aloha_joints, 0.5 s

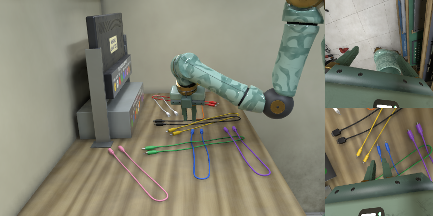R joints 11 5 73 112 33 -149 135, 89 -582 858, -35 -14 -93, -35 94 -1, 19. L joints 29 -13 13 98 55 -164 58, 461 242 885, 0 0 -100, 0 -100 0, 110. Torso joints 371. Base. Camera 1007 -89 1230, -79 -52 -31, -54 84 -5
[0.504, -0.230, 0.222, 1.719, 0.959, -2.862, 1.014, 1.00, 0.183, 0.079, 1.277, 1.949, 0.574, -2.592, 2.361, 0.17, 0.371, 0.000, 0.000, 0.000]

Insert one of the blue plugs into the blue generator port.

[0.503, -0.228, 0.220, 1.718, 0.960, -2.859, 1.014, 1.00, 0.085, 0.084, 1.344, 1.896, 0.568, -2.448, 2.253, 0.17, 0.372, 0.000, 0.000, 0.000]
